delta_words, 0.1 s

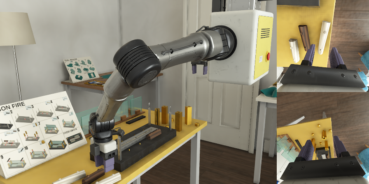R 375 260 1606, 0 100 0, 79 0 -61, 60. L -139 484 882, 0 100 1, 68 1 -73, 44. Base. Camera 1369, -1 23 97, 100 3 0

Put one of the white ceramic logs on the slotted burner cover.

R right 0 tipaway 0 L down 12 away 1 B500500500
